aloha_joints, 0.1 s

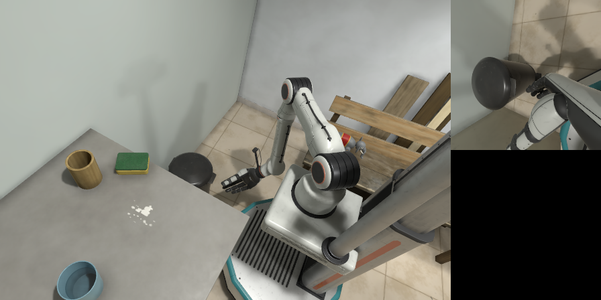R joints 49 80 116 104 54 -74, 437 -95 417, 60 75 -29, 17 -48 -86, 136, tips 21 -16 175, 30 149 177, 6 149 178, -18 150 173, -40 147 146. Torso joints 396. Camera 208 624 1654, 21 -58 -78, -87 -48 12
[0.856, 1.396, 2.021, 1.814, 0.949, -1.299, 1.00, 0.021, -0.016, 0.175, 0.030, 0.149, 0.177, 0.006, 0.149, 0.178, -0.018, 0.150, 0.173, -0.040, 0.147, 0.146, 0.396]

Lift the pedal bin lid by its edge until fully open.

[0.783, 1.427, 1.959, 1.854, 0.949, -1.251, 1.00, 0.021, -0.015, 0.175, 0.030, 0.148, 0.177, 0.006, 0.149, 0.178, -0.018, 0.150, 0.173, -0.040, 0.147, 0.146, 0.396]
